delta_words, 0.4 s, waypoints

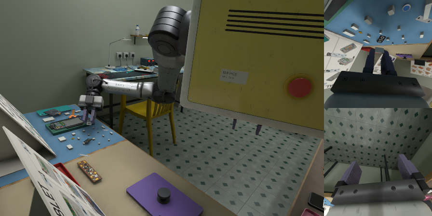R 434 402 844, 0 100 0, 92 0 -40, 94. L -282 385 775, 4 71 -70, 100 0 6, 19. Base. Camera 1310, 3 37 93, 100 -9 0

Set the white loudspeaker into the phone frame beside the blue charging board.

R right 0 L right 4 down 7 away 66 tipnear 15 cw 25 tipleft 2 close 3 B500500500
